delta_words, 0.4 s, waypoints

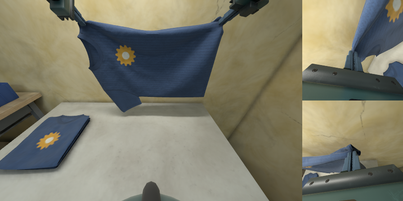R 315 -38 560, -22 56 80, 98 13 18, 3. L -305 -36 563, -1 57 82, 0 82 -57, 3. Base. Head 0 34. Camera 1326, 0 57 82, 100 0 0

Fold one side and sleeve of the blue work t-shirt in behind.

R down 1 close 3 L up 1 tipaway 0 close 3 B500500500
